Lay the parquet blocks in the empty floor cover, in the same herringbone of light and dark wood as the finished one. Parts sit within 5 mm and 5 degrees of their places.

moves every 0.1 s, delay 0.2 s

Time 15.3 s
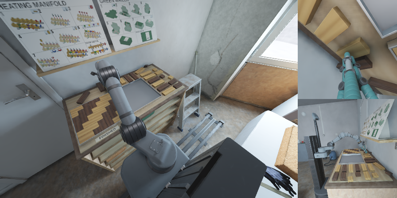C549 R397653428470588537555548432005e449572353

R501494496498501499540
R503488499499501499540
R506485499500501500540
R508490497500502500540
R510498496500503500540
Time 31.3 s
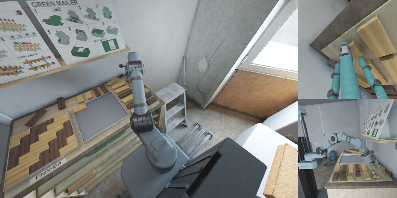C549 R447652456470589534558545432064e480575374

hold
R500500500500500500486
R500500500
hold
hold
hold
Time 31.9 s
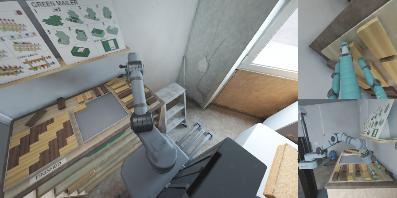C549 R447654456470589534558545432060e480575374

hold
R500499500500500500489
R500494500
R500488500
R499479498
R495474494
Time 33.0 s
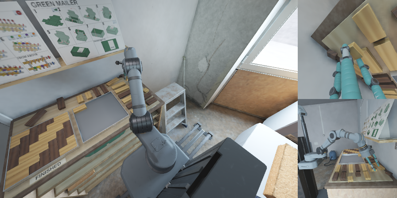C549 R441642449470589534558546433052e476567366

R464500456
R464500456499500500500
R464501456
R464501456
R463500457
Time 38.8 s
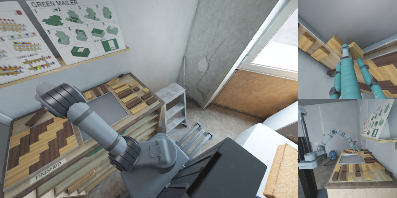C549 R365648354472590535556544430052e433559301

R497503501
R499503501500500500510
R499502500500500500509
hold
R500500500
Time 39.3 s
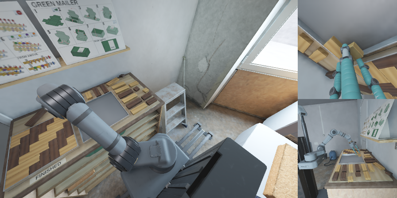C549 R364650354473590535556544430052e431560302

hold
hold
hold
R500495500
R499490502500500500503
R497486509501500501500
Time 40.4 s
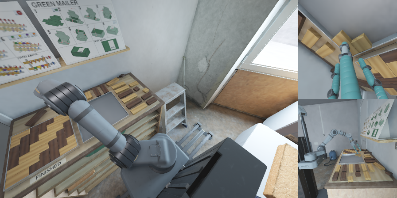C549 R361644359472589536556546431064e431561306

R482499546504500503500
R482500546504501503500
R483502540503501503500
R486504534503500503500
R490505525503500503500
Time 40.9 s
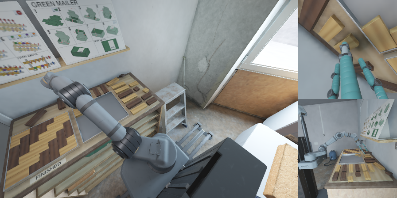C549 R352643382469586541553551433064e424574322

R493505517
R495503508
hold
hold
hold
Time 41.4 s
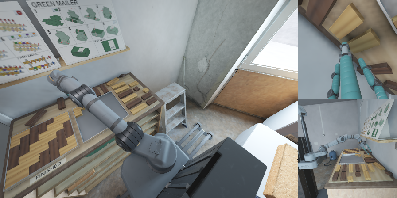C549 R347646396467583544551555434064e421585331

B500502500
B500507500
B500515500
B500525500
B500533499
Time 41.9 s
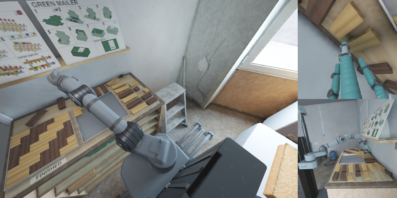C549 R346646396466583544550556434064e421585331

B500541499
B501547499
B501553499
B500558499
B500563499
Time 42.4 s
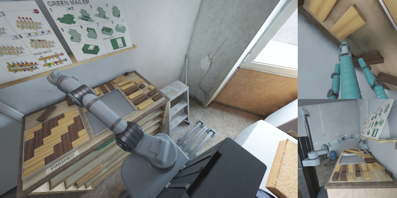C549 R346646396466583544551556434064e421585331

B500567499
B500570499
B500571499
B500572499
B500572499
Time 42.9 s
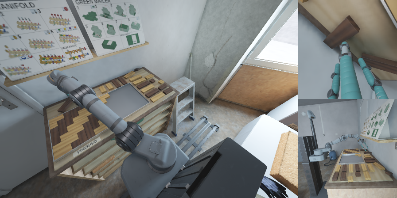C549 R346646396466583544551556434064e421585331

B500570499
B500567499
B500564499
B500560499
B499555499
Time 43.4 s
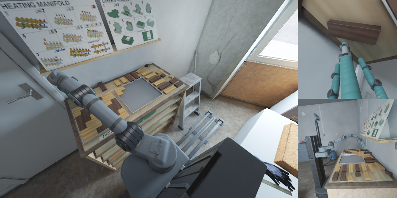C549 R347646396466583544551556434064e419585329

B499549499
B500542499
B500535500
B500527500
B500519500
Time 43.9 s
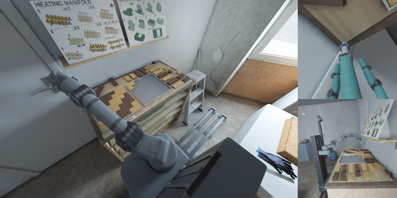C549 R347646396466583544551556434064e421585331

B500510500
hold
hold
R504497503 B500500500
R507494505
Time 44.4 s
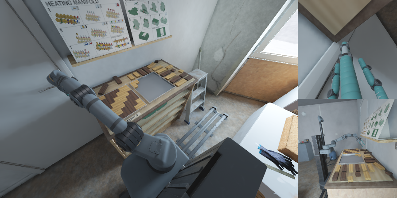C549 R347646396467583544551556434064e421585331

R513494509
R519495514
R527496521
R532498525
R537500529
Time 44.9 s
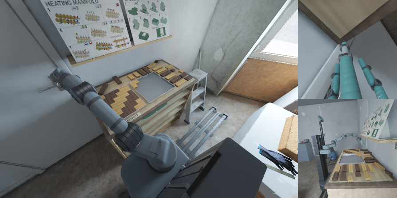C549 R351644399466583544551556434064e425580333

R539500530
R540500531
R540500531
R541500531500499500500
R541500531
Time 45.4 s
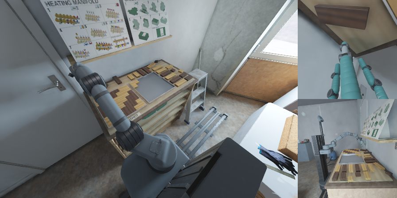C549 R371643415466583544550556434064e436573340

R540500531
R540500531
R540500531
R540500531
R540501531
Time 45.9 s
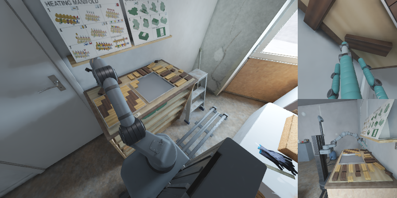C549 R392643432465583544551556435064e449570350

R539503530
R535504527
R529507522
R519510515
R511510509
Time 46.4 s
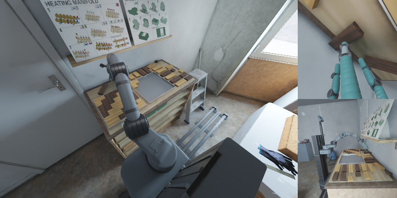C549 R412644448465583544551556435064e461572362

R505507504
hold
hold
hold
R497504500
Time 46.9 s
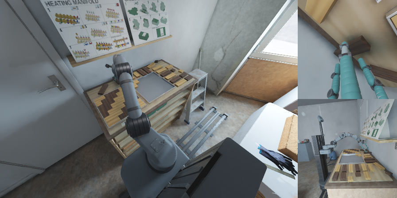C549 R418648453465583544551556435064e465574366

R496508501500499499500
R497512501
R500514500
R500510500
R500504500
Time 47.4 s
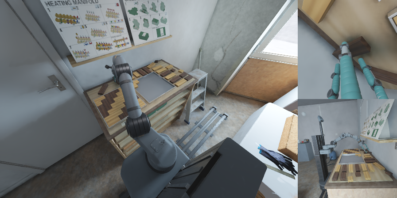C549 R417651453466583543552555435064e464576367

hold
hold
R500500500499501500486
hold
R500500500500500500500
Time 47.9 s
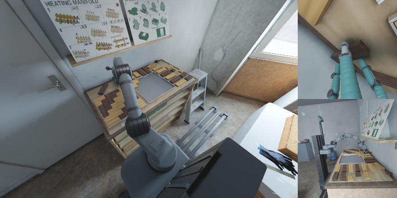C549 R418653453466583543552555435064e463577367

R500500500
R500499500500500500489
R500495500
R500488500
R502480499
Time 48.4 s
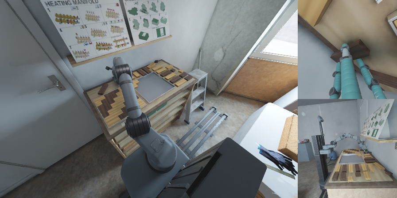C549 R417653453466584543552555434053e463577367

R505474497
R515476489
R528481480500499500500
R538489473
R543495470
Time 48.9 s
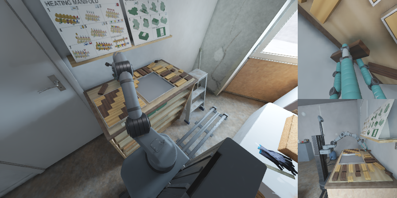C549 R420644451466583543551555434052e466571364

R544500469
R544501469
R545502469499499499500
R546502469
R545502469
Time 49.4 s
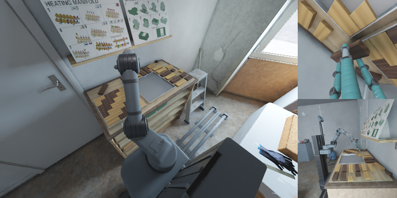C549 R445640435465583544552556435052e477555350

R545501469
R545501469
R544503470499499500500
R540506473
R533509478
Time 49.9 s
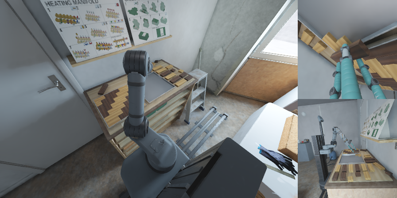C549 R469640419465583544552556436052e488547338

R523512485
R514512491
R506508496
hold
hold
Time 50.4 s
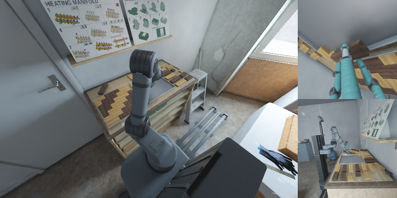C549 R482645410464583543552556436052e494545335

R500500500
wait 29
R499501501
R499503503499501500500
R499506502
R499507501
R498505500
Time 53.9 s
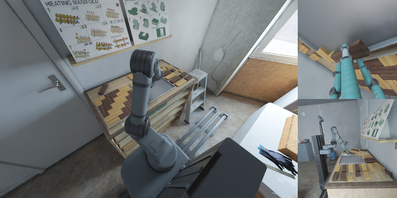C549 R482646410464583543552556436052e495546336

R497503500
R497503500
R498503500500500500510
R499502500500500500509
hold
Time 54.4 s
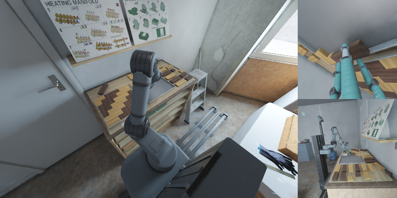C549 R481649411465583543552555435052e494547338

hold
hold
hold
R499494501
R497489502
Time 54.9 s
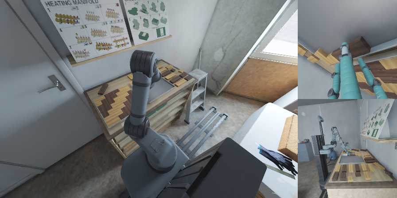C549 R480649411465583543552555435061e494547338

R489487504501502500503
R479488507501504500500
R467490510500507500500
R460494513500508500500
R455496515500509500500
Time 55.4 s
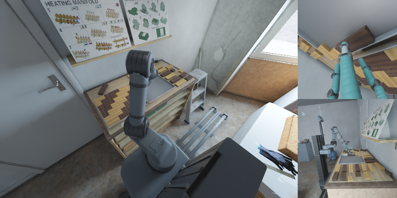C549 R474644413467583545549556433064e491546335

R452499516500510500500
R449499516501511501500
R448499515501512501500
R448498513501512501500
R448498511501512501500
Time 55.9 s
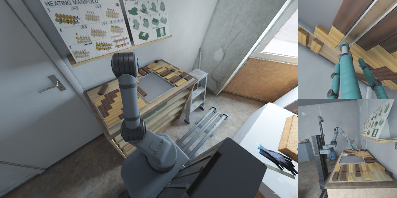C549 R449643420475584549537555425064e477548336

R448500509501513500500
R449500508501514500500
R449500506501515500500
R449500503501515500500
R449501500501515500500
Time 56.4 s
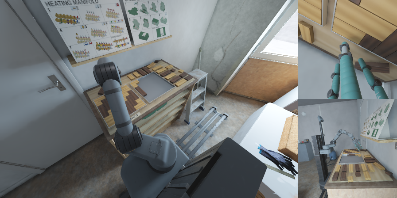C549 R422643425487584554519555419064e457558336

R450501498501515500500
R456504497501514500500
R463507497501512501500
R475510498501508501500
R485511499501504501500
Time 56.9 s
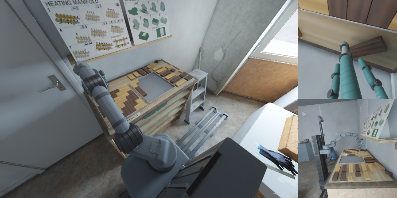C549 R396644424503583555497555417064e436576339

R493507500
R497502500500500500500
hold
hold
R501504501
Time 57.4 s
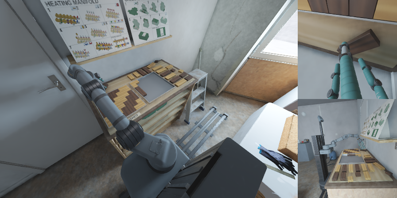C549 R390648423506583556492556418064e429585342

R501509501499500500500
R501513501
R500514501
R500510500
R500504500
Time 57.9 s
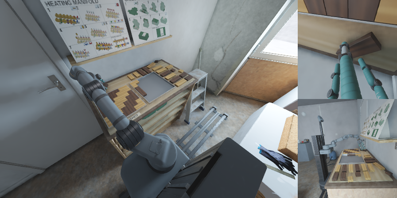C549 R391652424506583555492555417064e429587343

hold
hold
R500500500500500500486
hold
R500500500
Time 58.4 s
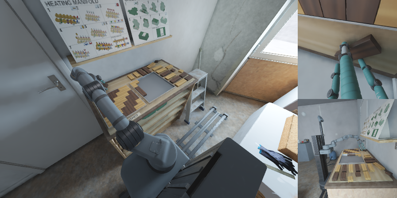C549 R391653424506583555492555417064e429588343

hold
hold
hold
R500497500500500500489
R500492500
R501484500
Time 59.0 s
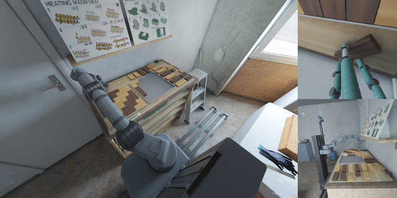C549 R391653424506583555492555417053e429588343

R503476500500499500500
R512474501500497500500
R526478502500493500500
R540484503500490500500
R549491503500488500500
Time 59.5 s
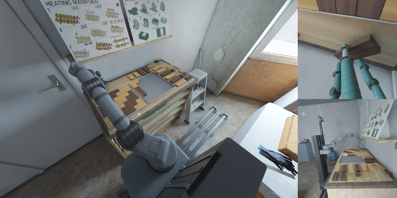C549 R394644424504583555495555417052e431582342

R553498503500487500500
R554501503499487499500
R554501504499487499500
R554500504500486499500
R555500504500486500500
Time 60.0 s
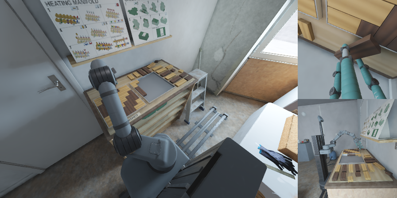C549 R420640427491583555514556418052e451562336

R554500504499486500500
R553501505499486499500
R553502504499486499500
R553501503499486500500e537496512
R553501503499486500500
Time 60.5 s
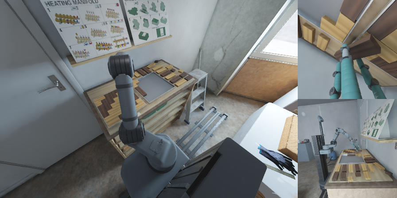C549 R449641429478583551534556424052e472552339

R548503504500486500500
R543506504500488500500
R533509503500491500500
R521511501500494500500
R510509500
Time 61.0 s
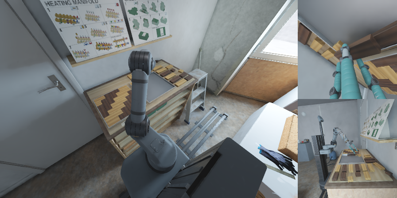C549 R474642431466583544550556434052e491551347

R504505500500499499500
hold
hold
hold
hold
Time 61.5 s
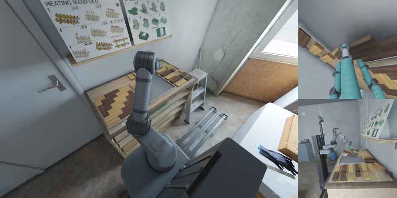C549 R479645432464583543553556436052e495553350

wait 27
R502502501
R503505501499499500500
R503507501
R501508501
R497506500
R495503499
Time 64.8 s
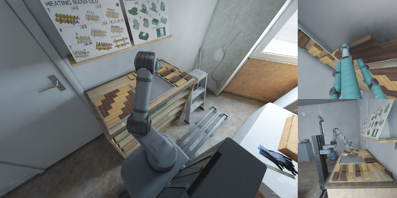C549 R479647432464583542554555436052e496554352

R496502498
R497502499500500500510
R498502500500500500509
hold
hold
